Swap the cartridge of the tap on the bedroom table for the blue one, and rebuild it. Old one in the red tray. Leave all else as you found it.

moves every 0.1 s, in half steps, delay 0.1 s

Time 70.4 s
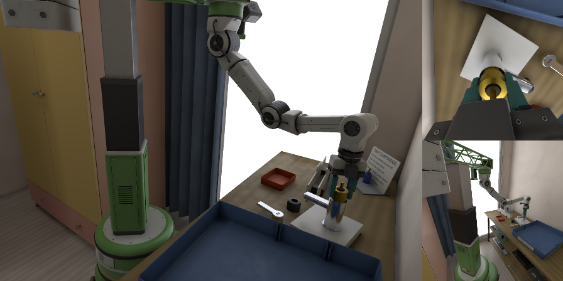C519 R608608434500600500400500494044e566561505

R500494500500390500500
R500494500500390500500
R500494500501390498500
R500494500501390498500
R500494500500390500500
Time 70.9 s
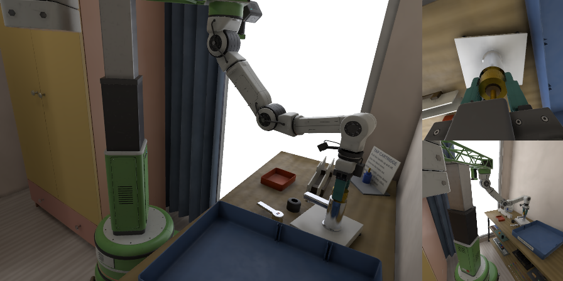C519 R609608434500600500452500413044e561562502

R500494500500390500500
R500494500500390500500
R500494500500390500500
R500494500500390500500
R500492500500390500500
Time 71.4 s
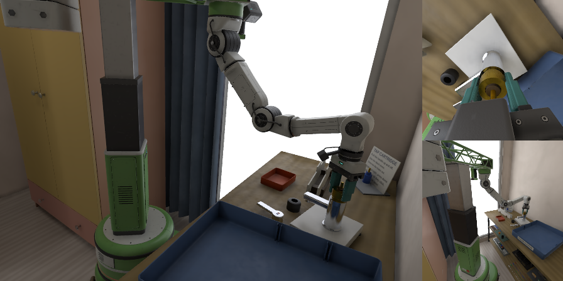C519 R609608434500600500548500412044e556563499

R500492500500392500500e477500478
R500492500500392500500e474498475
R500492500500390500500
R500492500500390500500
R500492500500390500500
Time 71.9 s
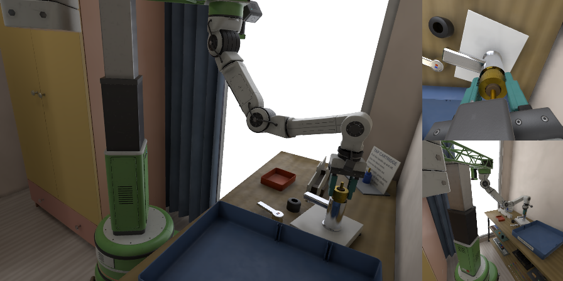C519 R609608434500600500600500493044e550564494

R500492500500390500500
R500492500500390500500
R500490500500398500500e469490466
R500496500500434500500e470492470
hold
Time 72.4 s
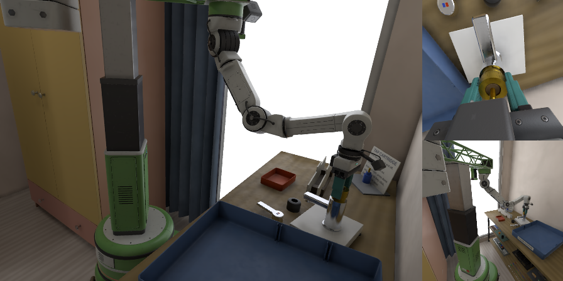C519 R609606434500600499564501577044e544562488

hold
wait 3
R497502500
hold
hold
R497488500e494496492
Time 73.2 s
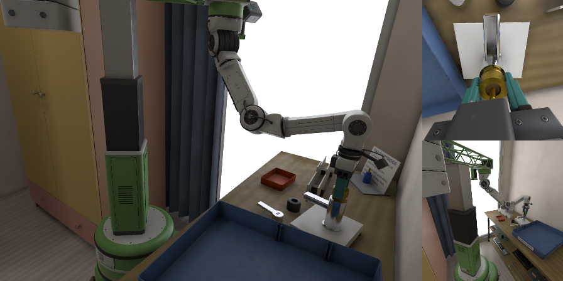C519 R609607434500600500561500579044e544562488

R500468500e488488480
R500452500e483480470
R500446500e481476466
R498452499e485476469
R500464500e488478474
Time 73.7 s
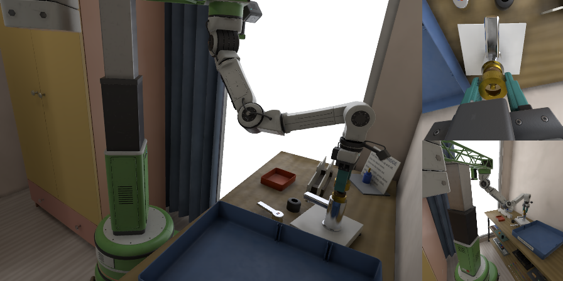C519 R608597434500600499561500579044e540557481

R499480502e492486485
R499492502e497496495
R500498500
hold
hold
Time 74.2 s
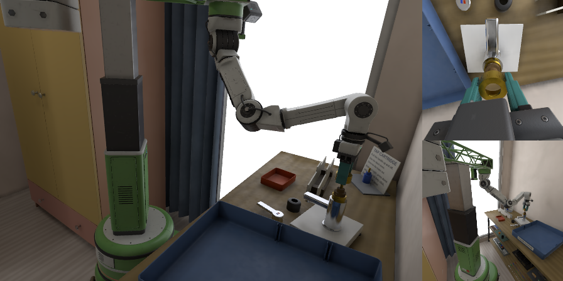C519 R608593434500600500561500579044e539556479

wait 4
R505482504497506497500e495496493
R512466513494514495500e488494490
R532468537489528488500e484500494
R549486563489542483500e486514507
R561512577490554478500e499536533
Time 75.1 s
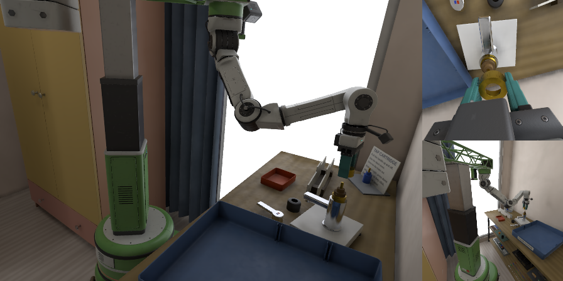C519 R613588439506600493572500569044e536556478

R560536574493564474500e509552557
R551566564499572476500e512558570
R538588548507576480500e509554570
R527600539513576485500e514542561
R523602538518576491500e520526551
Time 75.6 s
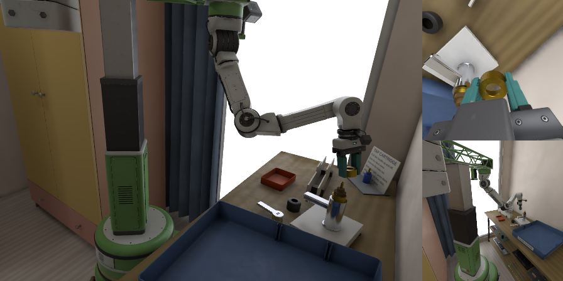C519 R626604456518597485598484514044e539569494

R522602539523574501500e536512544
R522604539525570508500
R519604540522562514500
R517598535517552517500
R512584526512536513500
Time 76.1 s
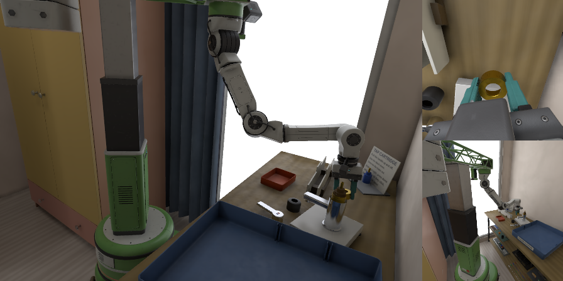C519 R632631466505600496587493452044e552568502

R506568515506520508500
R500546506
R502528501500502500520
R500514500
hold
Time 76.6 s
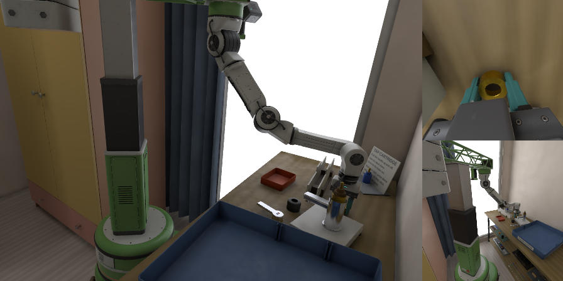C519 R633645469500600500580500441044e558565504

hold
hold
hold
hold
hold
R496486502500500500497
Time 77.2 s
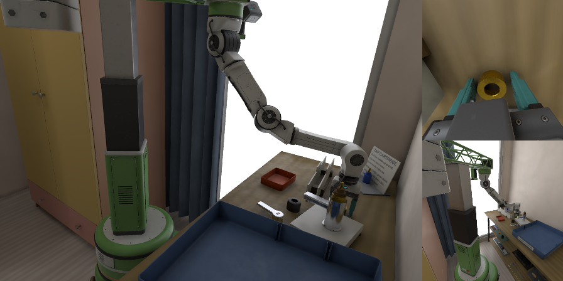C519 R634645468500600500580500441064e559565504

R494464500500502500500
R494434495496516492500
R486414488493534486500
R476404479491554479500
R469402471489568473500
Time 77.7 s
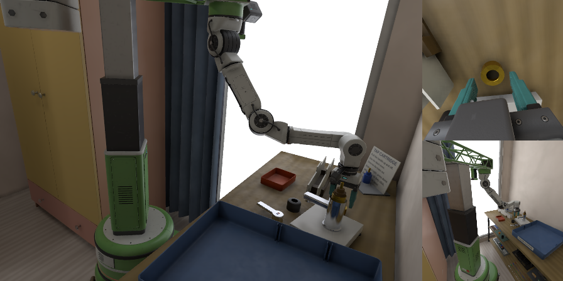C519 R631631467507600496569492428061e548572505

R465406470491576467500
R465410470493580462500e449534536
R468414470495580459500
R468414470498578456500
R462416468500576453500
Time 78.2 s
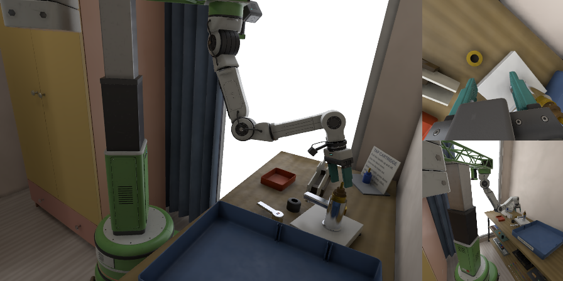C519 R623607460530593477502475403061e536581515

R453422463502574452500
R436436454503570450500
R426450445504564451500
R427472441505550460500
R442492441503534471500
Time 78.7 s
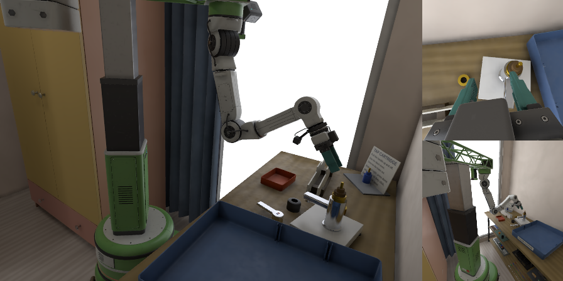C519 R607590448546576455437492423061e527586526

R473512454501518483500
R500522472
R510516488
hold
R500498500
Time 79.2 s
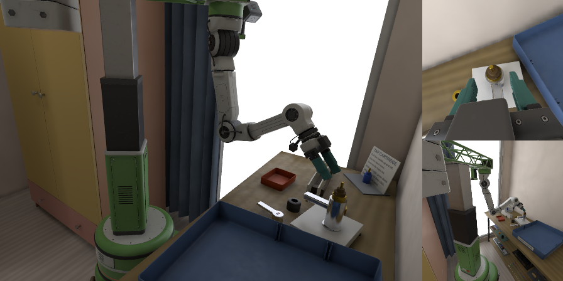C519 R603593439548572450428500431061e525586527

hold
hold
R508514491
R518528481
R525538474
R525538474500500500462
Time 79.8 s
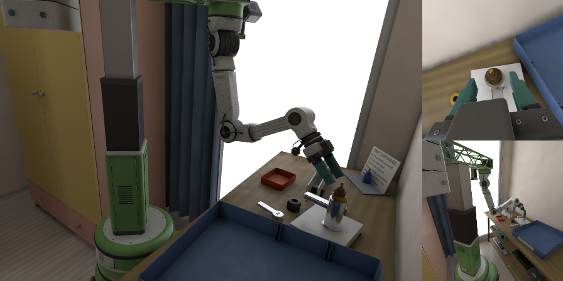C519 R606598436548572450428500431061e527585525

R522534477
R520526483
R512514489
hold
hold
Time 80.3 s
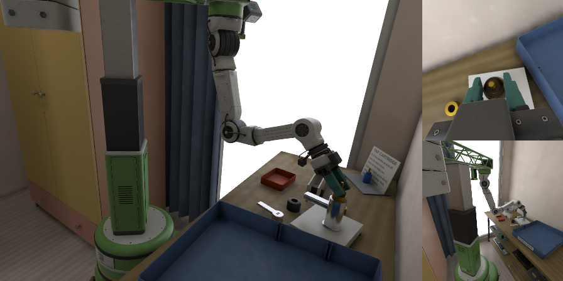C519 R610603432548572450428500431034e529584522

R500500500500500500490
R500500500500500500490
R500500500500500500490
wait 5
R500490500
R500480500
R500466500
R500452500
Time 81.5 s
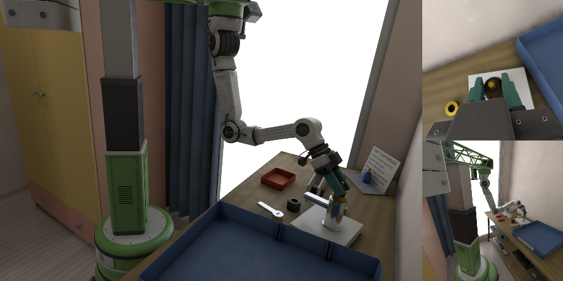C519 R610602432547573451428500431033e529584521

R498448499
R498452499e499496486
R496458502
hold
R500504503
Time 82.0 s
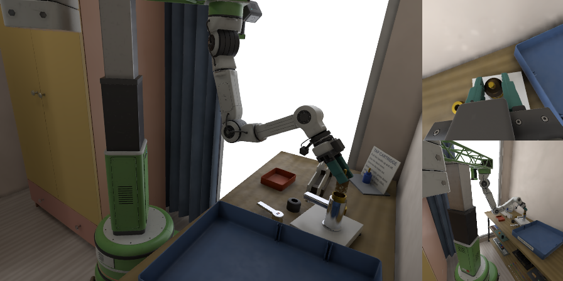C519 R610592432548572450428500431033e529583518

hold
hold
R495496519
R489490538500498500500
R484486562500494500500
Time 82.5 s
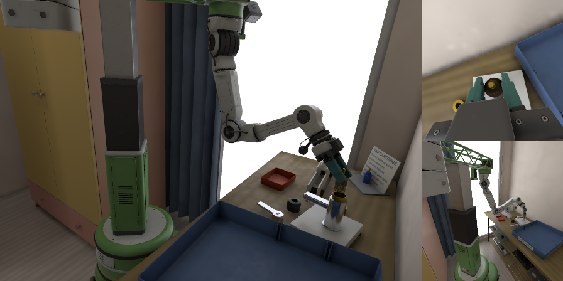C519 R609592436548572450428500430033e528584521

R481492581500492500500
R478498597500490500500
R476502606500488500500
R474512606500488500500
R475524604500486500500
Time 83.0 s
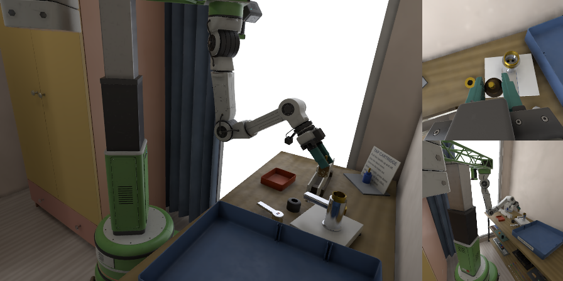C519 R603591461553572455435500424033e520588540

R477536601500486500500
R477544596500486500500
R477548596500484500500e449488595
R477548596500484500500
R477550596500486500500
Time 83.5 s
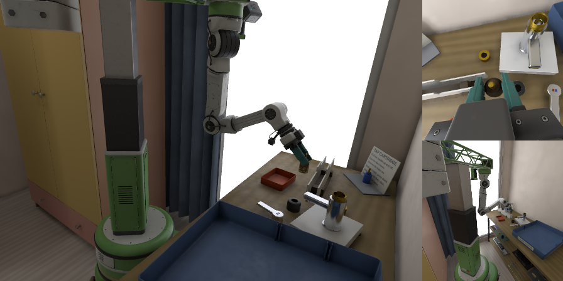C519 R597603487559572462446500416033e506586565

R477552596502486501500
R478550594502488501500
R478550594500488500500e446464570
R478548591500490500500e449460567
R479542581500492500500e456462555
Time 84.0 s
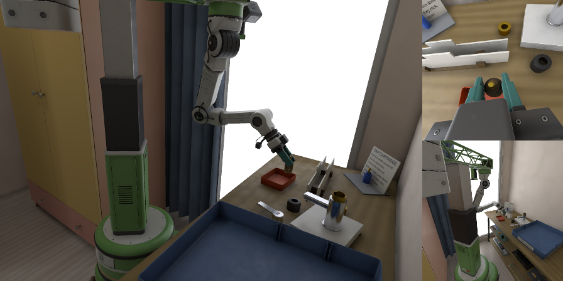C519 R591616512562572469456500410033e491578584

R484532562500494500500e468470538
R489522541500496500500
R496510520
hold
R500500500
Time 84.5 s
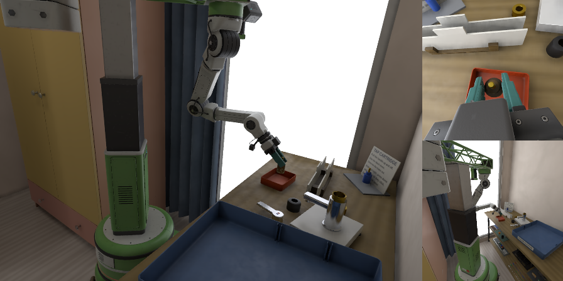C519 R589621522563572471459500409033e486573590

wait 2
R500516500
R500534500
R498546499
R498548499
R500540500
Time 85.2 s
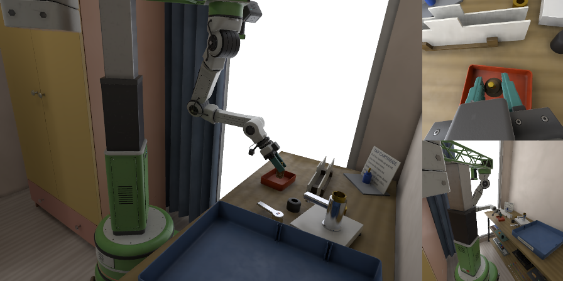C519 R589630521563572471459500409033e486574589

R500528500500500500520
R499514502
hold
hold
hold
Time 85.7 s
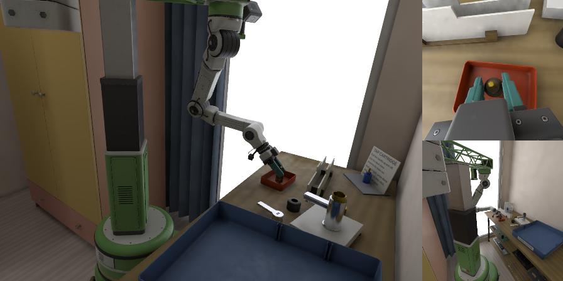C519 R589634522563572471459500409044e487574588

hold
hold
hold
R489486504500500500508
R477470509
R470442514500498500500e469476521
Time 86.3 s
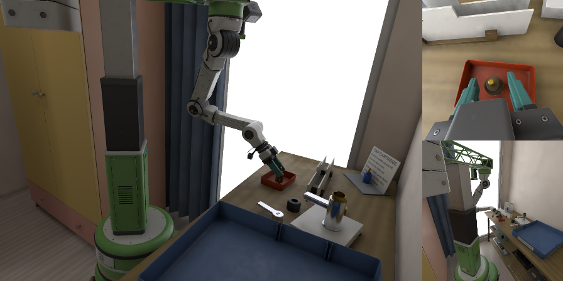C519 R586631523563572471459500409053e484572590

R473420514500496500500e466476519
R487404510500494500500e475486505
R509400505500492500500e493504489
R546416502500490497500e526528472
R578442503500490497500
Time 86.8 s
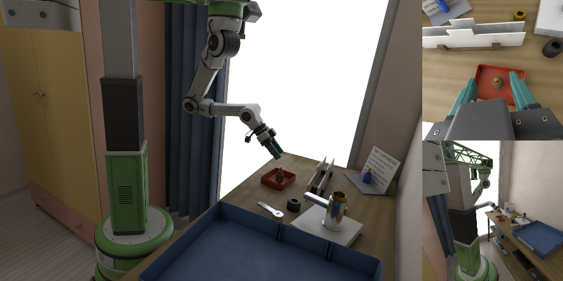C519 R587608525565572475464500407061e481572589

R600470506500490500500
R608490505500488500500
R611500505498488499500
R610502506500488497500
R609504508501486498500
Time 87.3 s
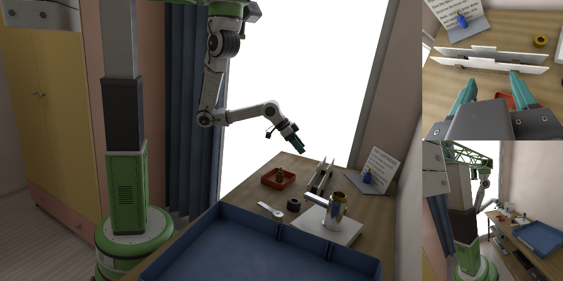C519 R615605526568571481474500404061e501585570

R610506506501486498500
R611512508500488497500
R610516509500488497500
R609518508501486498500
R608520505501488498500
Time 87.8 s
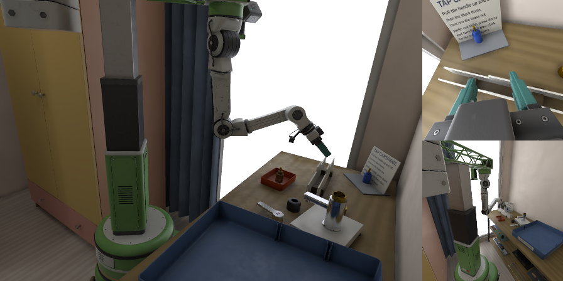C519 R644608528570571489485499401061e522588545

R607524506501488498500e585480409
R607526509501488498500e588470417
R605528505501490498500e592462431
R606528508501492498500e595456449
R600532506501494498500e591454467
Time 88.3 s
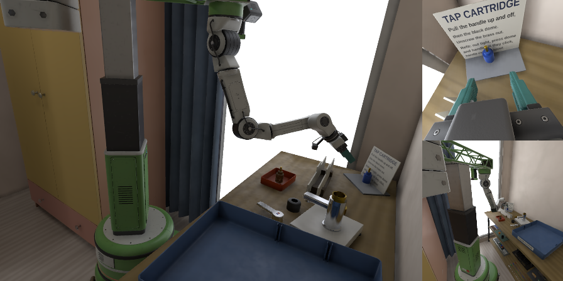C519 R672615529571570495494499400061e546580525

R588536504503494497500e584456482
R563534503
R538528501
R517516501
R504506501
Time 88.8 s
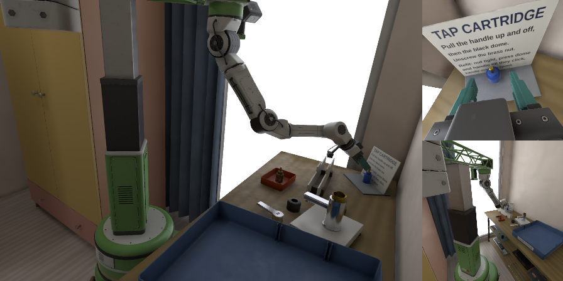C519 R687622530572570497496500400061e561572523

hold
hold
hold
R512512502
R524526499
R533534499
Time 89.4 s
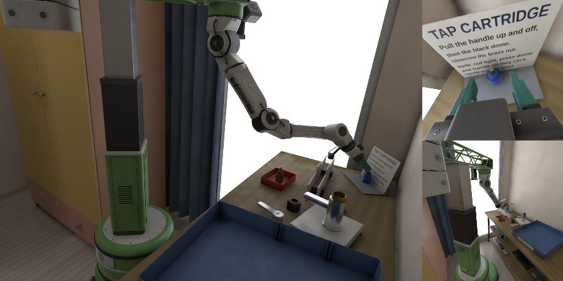C519 R689625530572570497496500400061e564570524

R534534500500500500462
R530530502
R524524499
R514514499
hold
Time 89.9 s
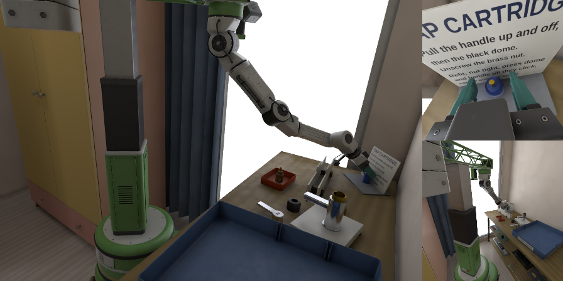C519 R696632530572569498496500400051e574563530

R498500499
R498498499500500500460
R500500500500500500466
hold
hold
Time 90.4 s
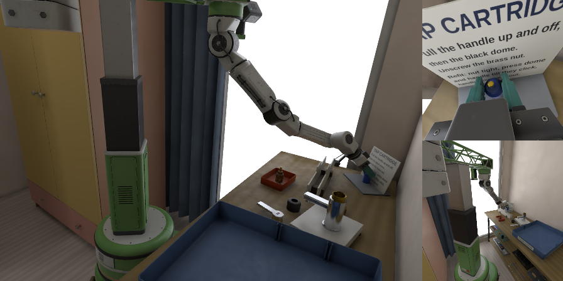C519 R696632530572570498496500400033e574563530

R498480499
R494460495
R478446474500504500500
R458444451500508500500
R440446431500512500500
R432452422500516500500e429536466
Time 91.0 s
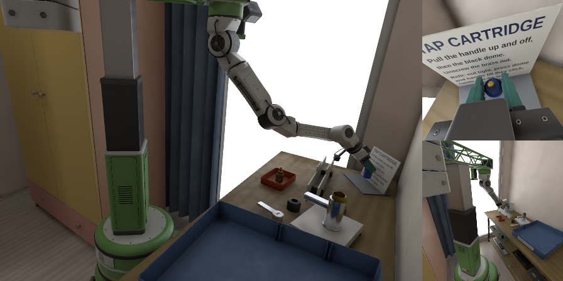C519 R690621523572570495493500400033e562571521

R431456418500518500500
R431458418500518500500
R429458417500520500500
R429456417500522500500
R429456417499522502500
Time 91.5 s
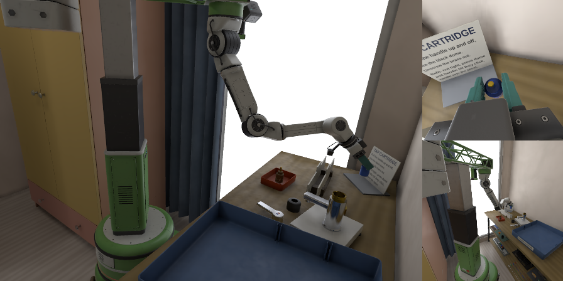C519 R671609501570570483476500403033e545578518

R429456417499522502500
R429456417500524500500
R429458417500524500500e467510499
R427460415500524500500
R427462415500524500500
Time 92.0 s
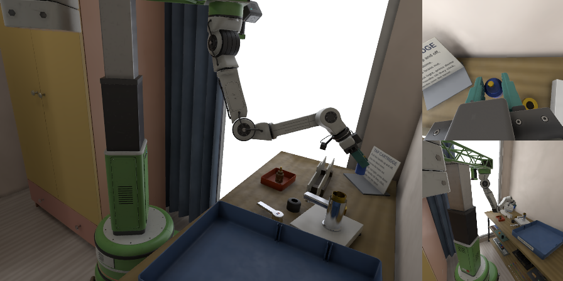C519 R653598480565570469457500410033e536582519

R425468416500524500500
R424474413499522502500
R424480413499520502500
R423486414500520500500
R423494414500520500500
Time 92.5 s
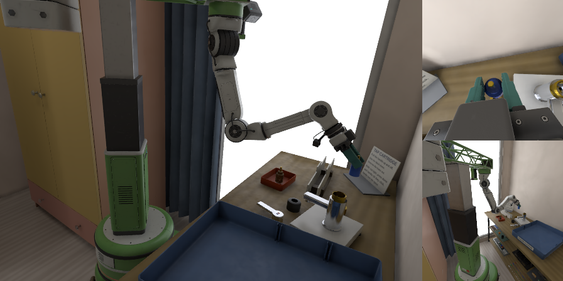C519 R632591457557570457440500420033e531583519

R423500414500518500500
R426508417500514500500e478502489
R433512425500512500500
R447512442500510500500
R466510463
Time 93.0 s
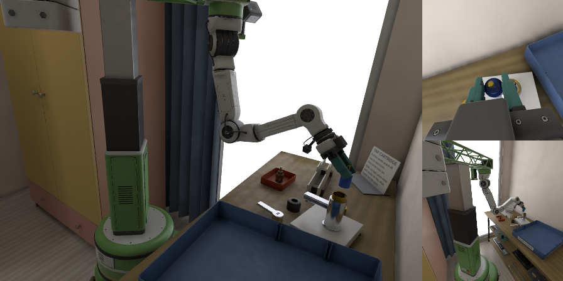C519 R614592436551570449429500429033e526584517

R483504480
R495500493499502502500
hold
R502500501500500500500
hold
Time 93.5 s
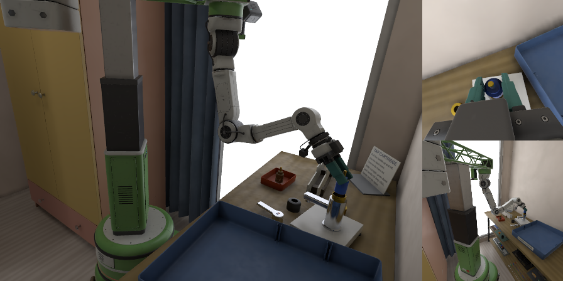C519 R610593432549570448428499431033e526584517

hold
R500504500
R500510500
R500512500
R500512500
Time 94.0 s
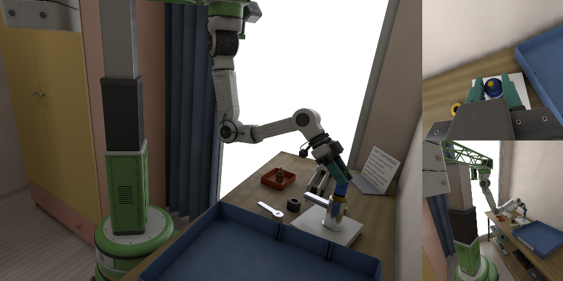C519 R610594432550570448428500431033e525584518

R500512500
R500512500
hold
hold
hold
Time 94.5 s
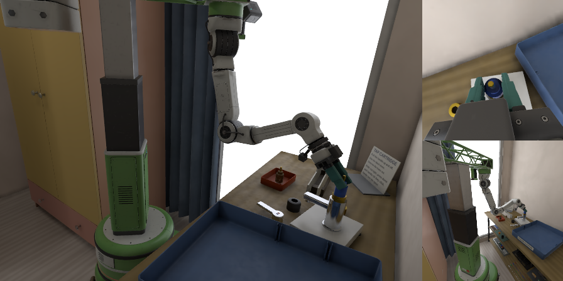C519 R611597432550570448428500431033e525584518

R499508502
R499518502
R500524500
R500522500
R500518500
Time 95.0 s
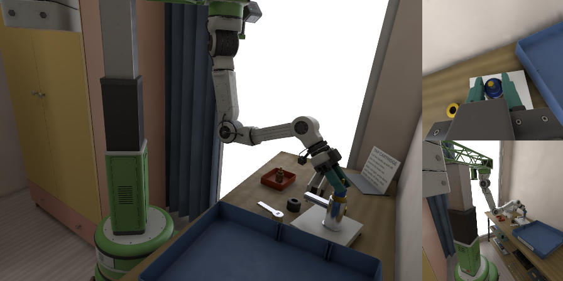C519 R610602432550570448428500431033e525585520

R500514500500500500520
R500508500
hold
hold
hold
